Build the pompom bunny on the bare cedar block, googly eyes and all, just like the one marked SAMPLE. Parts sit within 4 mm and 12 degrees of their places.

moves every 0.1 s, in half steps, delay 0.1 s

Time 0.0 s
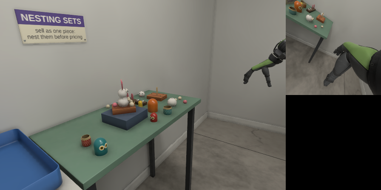C517 R655560478500600500435500576096t515488623i521606624m504606625r487607622e704455429

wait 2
Ri501500500r500489501
Ri502500500m501500500r500458494
Ri502500500m502500500r502437467
Rm502500500r503450448
Rr502478458
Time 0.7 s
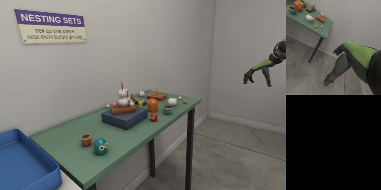C517 R655560478500600500435500576096t515488623i523605624m505606625r488562613e704455429

Rr501496480
Rr500499493
Rt500501500i500498501m500499500r500501494
R498502493t500509501i500488501m500491500r500501496
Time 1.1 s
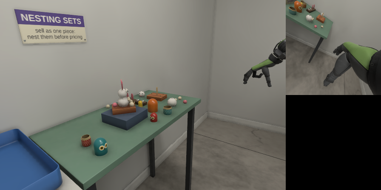C517 R655560478500600500435500576096t515488623i523606624m506606625r490539570e704455429

R495508483t500511501i500486501m500488500
R491516467501500503500t500514501i501489500m500488500
R486524449t500512500i501490500m500488500
R480532429502502501500t500513500i500489500m500488500
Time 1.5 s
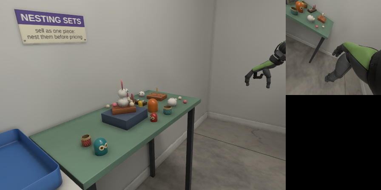C517 R654562474499600500435499576079t515499624i523591626m506595625r490540566e705458425

R475538415502504501500t500513500i500489500m500488500
R471542407500504500500t500512500i500489500m500488500
R470542405500506500500t500501500i500500499m500499500
R471538415t500508499i499496499m500496499r500500499
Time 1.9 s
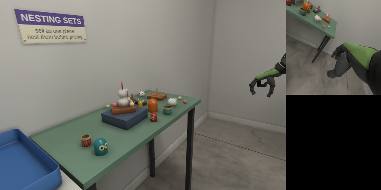C517 R649570457499600502437498578049t515515624i524578626m506580625r490540566e707471406

R473530427498504499500t500502500i500496500m500495500r501500500
R481522445496504499500t500503500i500496500m500495500r500500501
R487514464t500499500i501500500m500499500r500500501
R495506479498500499500t501511498i500496499m500496499r500500498
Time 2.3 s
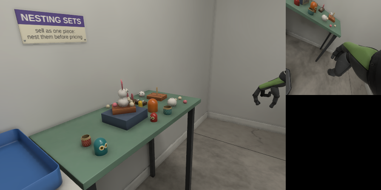C517 R643577441500600501440499580040t515519624i524574625m506574625r491540566e703482387

R499502491t500502500i500499500m500498500r500500499
Rt500506499i499496500m500496499r500500499
Rt499498501i500502501m500501501r500500501
Rt500497501i500501501
B503500501
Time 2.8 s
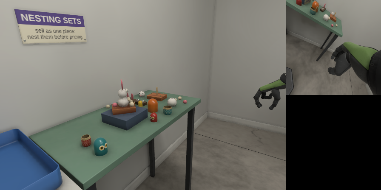C517 R642578438500600500440500580032t515525624i523571625m506571625r490540565e702483384

B511500503
Rt500499500 B523500506
B534500509
B544500512
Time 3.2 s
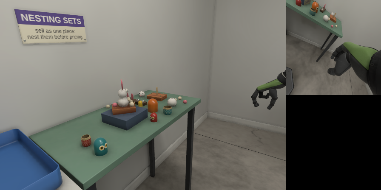C517 R639578442499600500440499580037t515521625i524573626m506573626r490540566e698483389

B551501514
B558501516
B562501516
B565501516
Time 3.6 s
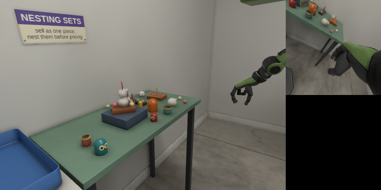C517 R620578460500600500436500577037t515521625i524573626m506573626r490540566e682483409

B566501517
B563501516
B559501515
B554501514
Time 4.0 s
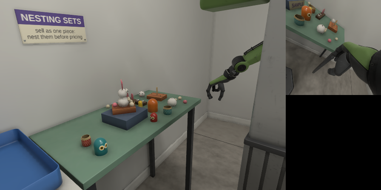C517 R595578482500600500432500574037t515521625i524573626m506573626r490540566e660483434

B547501512
B537500509
B527500505
B517500504
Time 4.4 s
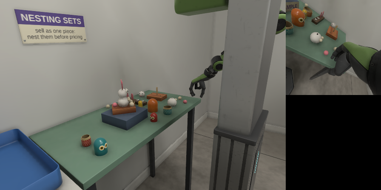C517 R576578497500600500430500571037t515521625i524573626m506573626r490540566e643483451

B506500505
B500500515
B499500531
B500500542
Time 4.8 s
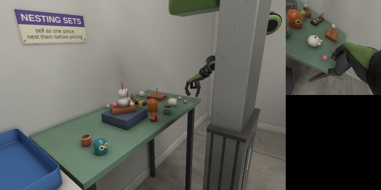C517 R571578499500600500428500570037t515521625i524573626m506573626r490540566e639483456

B500500542
B500500530
B500500513
hold
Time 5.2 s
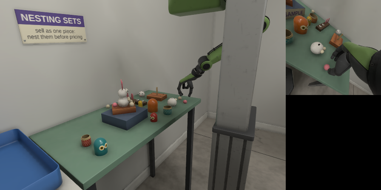C517 R560578501500600500421500561037t515521625i524573626m506573626r490540566e632483465

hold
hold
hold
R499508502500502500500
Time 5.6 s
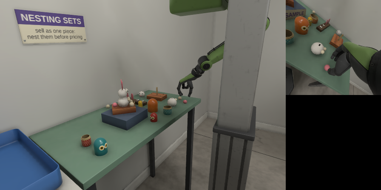C517 R560578501500600500420500561037t515521625i524573626m506573626r490540566e632483465

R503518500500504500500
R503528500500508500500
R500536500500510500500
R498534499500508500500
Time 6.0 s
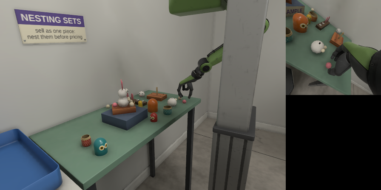C517 R561582501500600500423500563037t515521625i524573626m506573626r490540566e630486462

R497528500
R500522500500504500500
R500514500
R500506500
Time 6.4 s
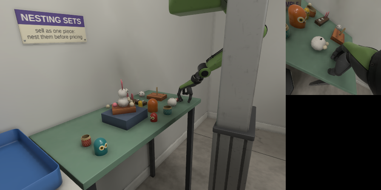C517 R560589501500600500426500567037t515521625i524573626m506573626r490540566e627491458

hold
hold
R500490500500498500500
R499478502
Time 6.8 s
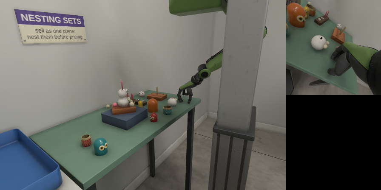C517 R560589501500600500426500567037t515521625i524573626m506573626r490540566e626492458

R491470509
R479466519501502498500
R462472539501512498500
R449480554500522500500
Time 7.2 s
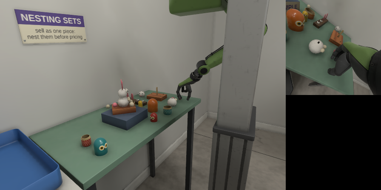C517 R558583503500600500426500567037t515521625i524573626m506573626r490540566e628489462

R448486556500524500500
R452490550500522500500
R463498538500518500500
R473506527500514500500
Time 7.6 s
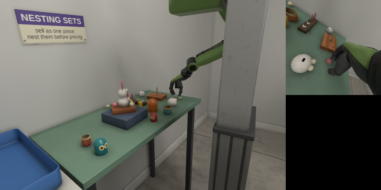C517 R548580514500600500438500578037t515521625i524573626m506573626r490540566e621495466

R484510516
R493512507
hold
R500502500
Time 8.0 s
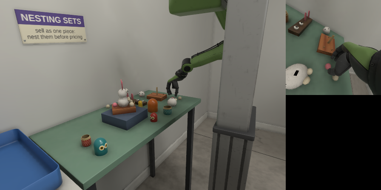C517 R544582518500600500443500582037t515521625i524573626m506573626r490540566e616500466

R500500500
hold
R500502500
R500508497
R500516497
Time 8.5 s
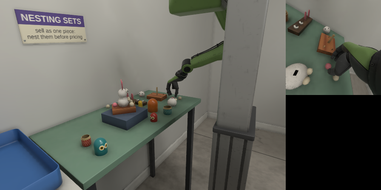C517 R544583518500600500443500582037t515521625i524573626m506573626r490540566e616500466

R500524497500498500500
R500526497
R500522500
R500514500
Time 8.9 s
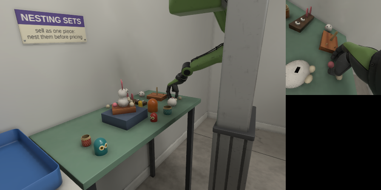C517 R544588517500600500442500581037t515521625i524573626m506573626r490540566e613502464

R500506500
hold
hold
Rt500505500i500494500m500495500
Ri500493500m500494500
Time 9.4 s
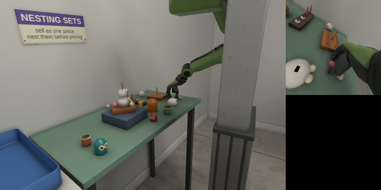C517 R544589517500600500442500581037t515521625i524573626m506573626r490540566e612503464

Rt500505500i500493500m500494500
Rt500505500i500493500m500494500
Rt500504500i500493500m500494500
Rt500505500i500493500m500494500
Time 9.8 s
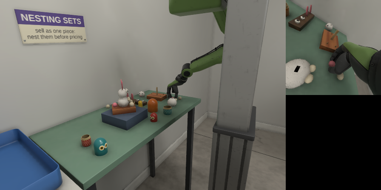C517 R544589517500600500442500581022t515527625i524564626m506565626r490540566e612503464

Rt500500499i500498499m500494500
Rt500503499i500496498m500498499
Rt501509498i499494498m500497498r500500499
Rt501513497i499494498r500500497
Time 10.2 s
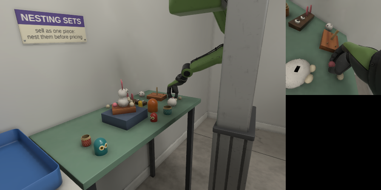C517 R544589517500600500442500581020t515526625i524561626m506561626r490540566e612503464

Rm500497498
R500490500r500500497
R498476499i499493498m500496498r500500497
R496458502r500500497
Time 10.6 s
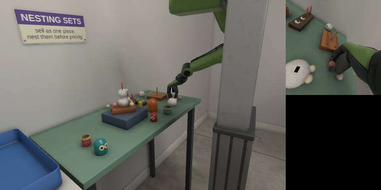C517 R544588517500600500442500581018t515528624i524561626m506561625r490540562e613503464

R491444506502500501500
R479428512504500501500r500500497
R464420519507498500500
R450420526509500501500
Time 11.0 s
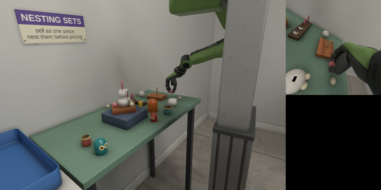C517 R541574520500600502442498581018t515528624i525561626m506561625r490540559e617498469

R440430533509504501500t502511497r500501498
R428456542506510502500
R421484549503514502500
R421514549497514500500i498493498r499502499
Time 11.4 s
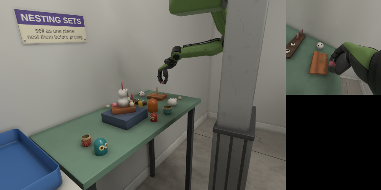C517 R527562528499600508446493584018t515528624i525561626m506561625r490541557e611501474

R427536544493514500500
R441546531491510499500t502512497m500495498
R456548520491506499500t502513497i498492498
R474546513t502514497i498491498m500494498
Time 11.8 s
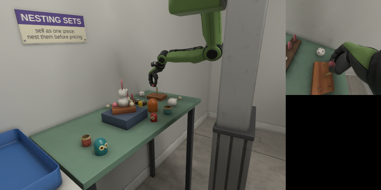C517 R512570536500600502454498589018t515528624i524561626m506561625r489543556e589512474

R487538508497500500500i498491497
R496528502
R500520500500498500500t502514496
hold
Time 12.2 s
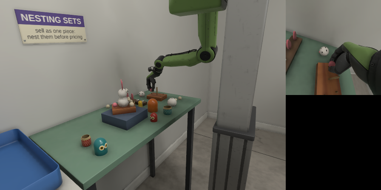C517 R509578537500600500454500589018t515528625i524561626m506561625r489543556e581514474

R500502500
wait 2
R500500500
R500502503
R500506503
R499506502
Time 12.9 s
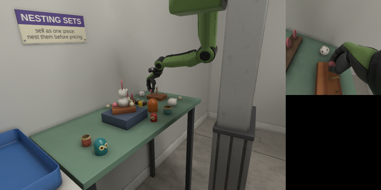C517 R509579537500600500453500588018t515528624i524561626m506561625r489543556e580514474

R498506499
R500508500
R500508500500498500500
R500510500
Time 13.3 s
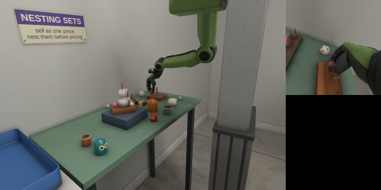C517 R509580538500600500453500588018t515528624i524561626m506561625r489543556e580514474

R500510500
R498510499
R498508499
R500504500
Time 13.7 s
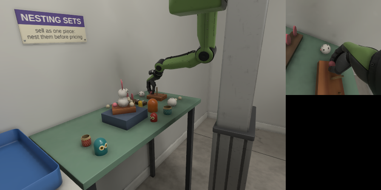C517 R509583537500600500452500588018t515528624i524561626m506561625r489543556e579514474

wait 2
Rt501507498i500496499m500497499
Rt500501500i500500501m500499500
Rt500499500i500502500m500502500
Rt500498500i499503500m500503500
Rt500497500i500504499m500504500
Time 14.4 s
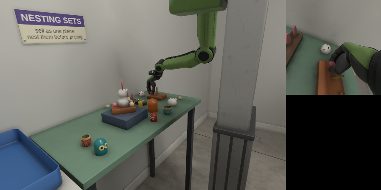C517 R509583538500600500452500588020t515527625i524562627m506562625r489543556e579514474

Rt500494500i500509499m500508500r500499502
Rt500497500i500507500m500506500r500498506
Ri500504500r501497507
Rr501498506
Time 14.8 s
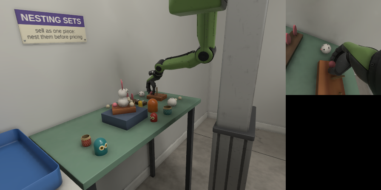C517 R509583538500600500452500588032t515522625i524570625m506569625r489542558e579514474

Rt500501500r500500504
R500494500r500500503
R500484500t500501500
R500468500500502500500t500501500
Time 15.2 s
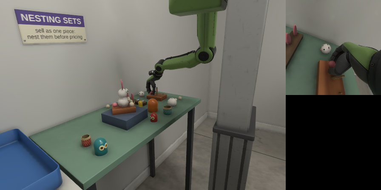C517 R509583537500600500452500588032t515523625i524570626m506570625r490540565e579514474

R501452498500506500500
R514438498499514502500
R537434492496524502500
R562444485492536501500
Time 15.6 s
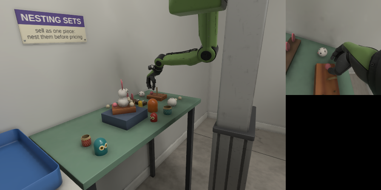C517 R511573537500600500457500590031t515524624i524570626m506570625r490540566e583513475

R582464478488546499500
R592482475488552496500
R595494474489554495500
R585500477492550494500
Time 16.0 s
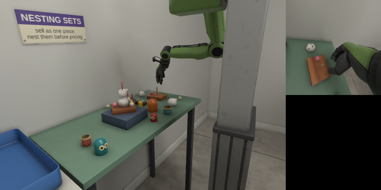C517 R527564533498600493489507599031t515524624i524570626m506570625r490540566e597508477

R573500481495544494500
R552500485498534496500
R527502493498524499500
R511500498500514500500
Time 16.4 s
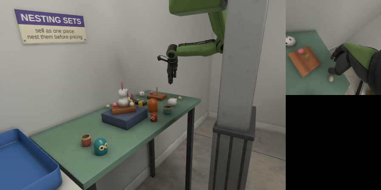C517 R543564528498599490521511597031t515524624i524570626m506570625r490540566e606503477

hold
hold
R500500500
hold
B500500503
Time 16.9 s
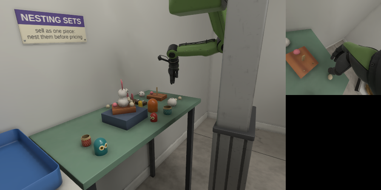C517 R544564528498599490527511596031t515524624i524570626m506570625r490540566e606503477

B500500509
B500500519
B500500528
B500500538
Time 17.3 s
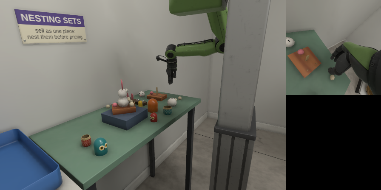C517 R540564527498599490524511597031t515524624i524570626m506570625r490540566e604503478

B500500546
R498500499 B500500554
B500500560
R497500500 B500500567
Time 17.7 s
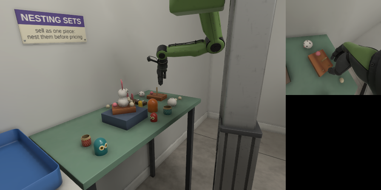C517 R522564524500599489509511599031t515524624i524570626m506570625r490540566e593503484

B500500571
B500500575
B500500578
B500500580
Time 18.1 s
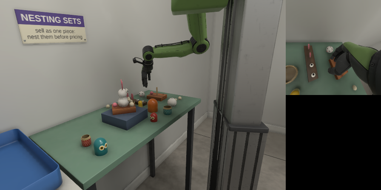C517 R496564514502599489487511599031t515524624i524570626m506570625r490540566e575503491

B500500581
B500500580
B500500577
B500500573
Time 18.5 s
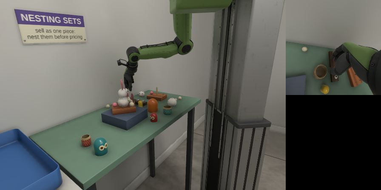C517 R471564496505599490464511593031t515524624i524570626m506570625r490540566e553503493

B500500570
B500500565
B500500558
B500500551
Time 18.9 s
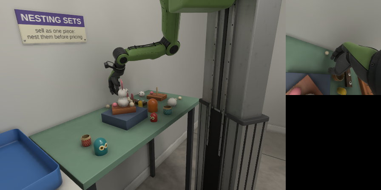C517 R454564476506599491445511583031t515524624i524570626m506570625r490540566e534503490

B500500543
R502500500 B500500534
B500500525
B500500515
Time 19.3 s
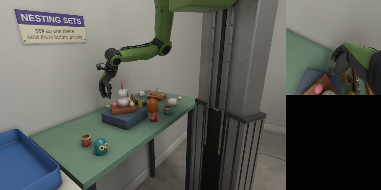C517 R446564464508599492436511576031t515524624i524570626m506570625r490540566e523503487

R502500502
hold
hold
hold
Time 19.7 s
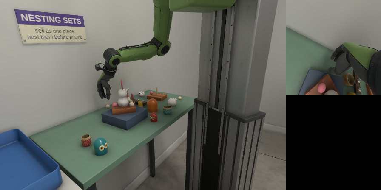C517 R445564462507599492434511575031t515524624i524570626m506570625r490540566e521503486

hold
R498504508500508500500t500497500i500502500m500503500
R495508520500516502500
R492514536502528504500t500498500m500502500
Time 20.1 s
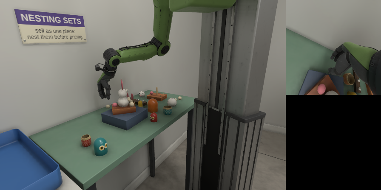C517 R445564463507599492437510577034t515522625i524571626m506571625r490540566e521503486

R490522550502540504500
R487528563504552506500
R484530573506560510500
R484532577507564514500
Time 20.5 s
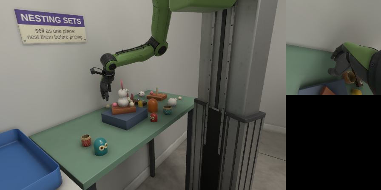C517 R442570475500600493466506594036t515521625i524572626m506573625r490540566e517503486

R484532575507562514500
R489526566507556512500
R491522556507548512500
R496520540506538510500
